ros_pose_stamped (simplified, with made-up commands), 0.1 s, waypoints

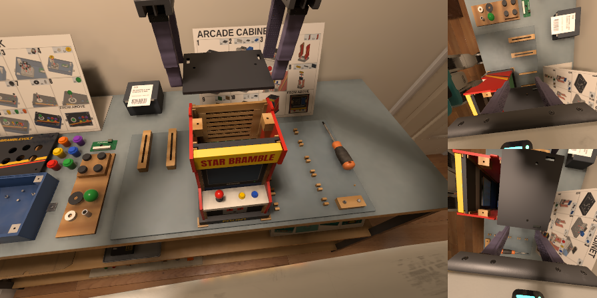R 519 -167 314, 1 3 -100, 100 -4 0, 70. L 526 33 313, 0 -3 -100, 100 -4 0, 70. Base. Head -8 54. Camera 143 -10 547, 58 -8 -81, -14 -99 0
right_pose: {position: {x: 0.5185, y: -0.1668, z: 0.3141}, orientation: {x: -0.721, y: -0.693, z: -0.012, w: 0.008}}
right_gripper: {position: 0.0703}
left_pose: {position: {x: 0.5262, y: 0.0333, z: 0.3126}, orientation: {x: 0.720, y: 0.694, z: -0.008, w: 0.010}}
left_gripper: {position: 0.0701}
base: {forward: 0.0000, left: 0.0000, turn_left: 0.000}
head: {pan: -0.139, tilt: 0.942}

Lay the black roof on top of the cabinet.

right_pose: {position: {x: 0.4417, y: -0.1551, z: 0.3166}, orientation: {x: -0.718, y: -0.695, z: -0.022, w: 0.020}}
left_pose: {position: {x: 0.4487, y: 0.0266, z: 0.3162}, orientation: {x: 0.721, y: 0.692, z: -0.021, w: 0.021}}
left_gripper: {position: 0.0700}
base: {forward: 0.0000, left: -0.0001, turn_left: 0.001}
head: {pan: -0.149, tilt: 0.940}
